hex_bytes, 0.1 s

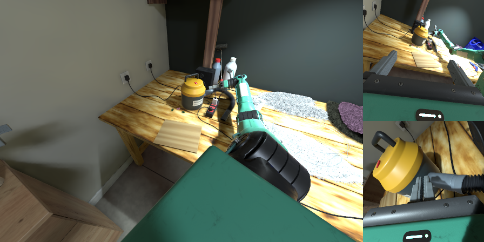R 219 456 824, -93 33 19, 34 52 79, 4. L -463 243 195, 65 13 75, 75 -27 -61, 110. Camera 1348, 0 70 72, 100 0 0

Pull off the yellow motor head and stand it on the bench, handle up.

7C980E88F7F6805805EF2800800801800800800000
